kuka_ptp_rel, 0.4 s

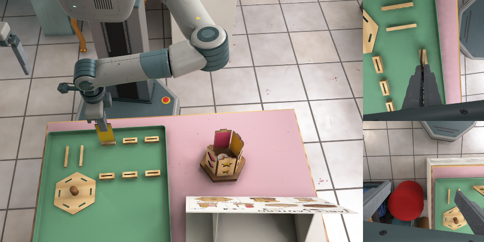R joints 116 39 -89 115 -65 97 -103, 495 -169 1148, 0 0 -100, 0 100 0, 128. L joints 99 31 -99 111 -85 83 0, 547 109 954, 0 0 -100, -98 -17 0, 3. Torso joints 688. Base. Camera 1227 446 2055, -55 -7 -83, -11 99 -1

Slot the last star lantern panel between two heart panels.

R: PTP_REL {A1 0.11, A2 -0.04, A3 0.06, A4 -0.08, A5 0.12, A6 0.10, A7 -0.01}
L: PTP_REL {A1 3.06, A2 0.99, A3 0.33, A4 0.46, A5 2.58, A6 0.97, A7 -0.29}
L: GRIP(0.0)
SET_torso({t1 -1.3})
